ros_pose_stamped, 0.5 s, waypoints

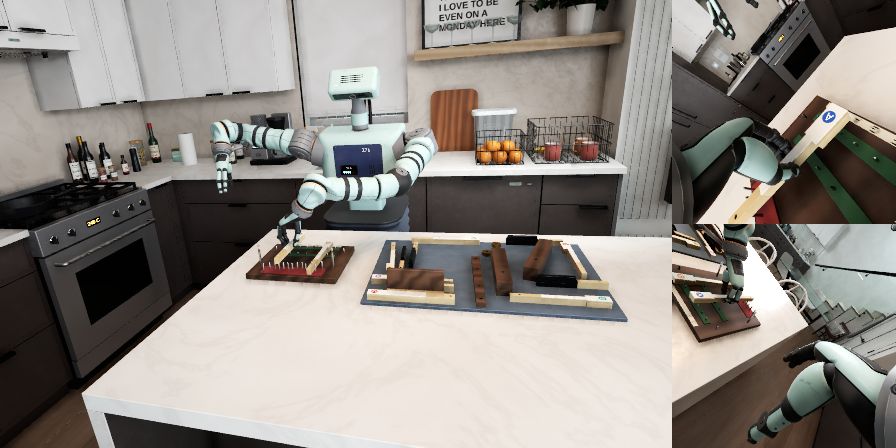R 408 -392 1121, 0 0 -100, 97 25 0, 81, tips 13 -10 103, 20 89 104, 5 90 105. L 542 -118 977, 1 -1 -100, 2 100 -1, 8, tips 13 -29 105, 20 -50 105, 5 -50 105. Base. Camera 1668 390 1450, -90 -29 -33, -28 96 -8
right_pose: {position: {x: 0.4080, y: -0.3922, z: 1.1211}, orientation: {x: 0.611, y: 0.791, z: 0.000, w: 0.000}}
right_gripper: {position: 0.0806}
right_thumb: {thumb_x: 0.0127, thumb_y: -0.0103, thumb_z: 0.1033}
right_index: {index_x: 0.0199, index_y: 0.0889, index_z: 0.1044}
right_middle: {middle_x: 0.0053, middle_y: 0.0898, middle_z: 0.1052}
left_pose: {position: {x: 0.5424, y: -0.1181, z: 0.9769}, orientation: {x: 0.012, y: 1.000, z: -0.004, w: 0.004}}
left_gripper: {position: 0.0079}
left_thumb: {thumb_x: 0.0128, thumb_y: -0.0295, thumb_z: 0.1050}
left_index: {index_x: 0.0199, index_y: -0.0503, index_z: 0.1049}
left_middle: {middle_x: 0.0053, middle_y: -0.0496, middle_z: 0.1054}
base: {forward: 0.0000, left: 0.0000, turn_left: 0.000}

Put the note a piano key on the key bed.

right_pose: {position: {x: 0.4079, y: -0.3923, z: 1.1211}, orientation: {x: 0.611, y: 0.791, z: 0.000, w: 0.000}}
right_thumb: {thumb_x: 0.0124, thumb_y: -0.0104, thumb_z: 0.1027}
right_index: {index_x: 0.0200, index_y: 0.0890, index_z: 0.1044}
right_middle: {middle_x: 0.0057, middle_y: 0.0900, middle_z: 0.1050}
left_pose: {position: {x: 0.5412, y: -0.1197, z: 0.9762}, orientation: {x: 0.013, y: 1.000, z: -0.005, w: 0.005}}
left_gripper: {position: 0.0000}
left_thumb: {thumb_x: 0.0133, thumb_y: -0.0396, thumb_z: 0.1021}
left_index: {index_x: 0.0187, index_y: -0.0464, index_z: 0.1033}
left_middle: {middle_x: 0.0049, middle_y: -0.0431, middle_z: 0.1027}
base: {forward: 0.0000, left: -0.0001, turn_left: 0.000}
